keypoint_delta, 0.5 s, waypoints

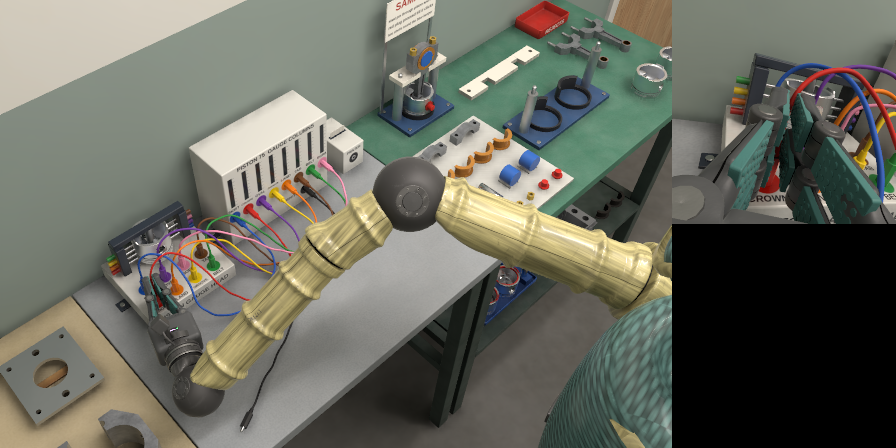R -334 1083 792, -46 -2 89, 89 2 46, 5. Camera 1174, 0 75 66, 100 0 0

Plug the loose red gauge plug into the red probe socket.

R500498499487507494512506507
